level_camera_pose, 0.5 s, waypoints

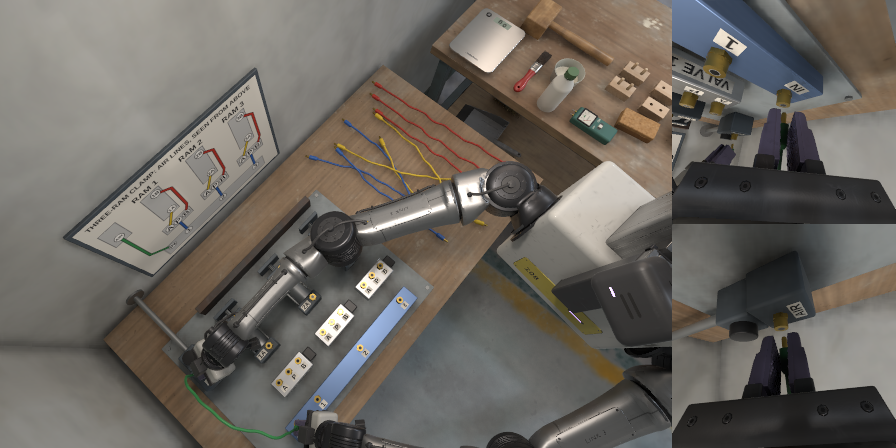R -316 1058 -28, -48 82 -32, 55 0 -83, 11. L -77 1085 -161, -57 82 5, -9 0 -100, 11. Base. Camera 1170, 0 95 31, 100 0 0
R421765243452582468555500417011 L481771210443582505491500400011 B500500500

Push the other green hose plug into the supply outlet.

R421769243452582468555500417000 L480775211443582505491500400000
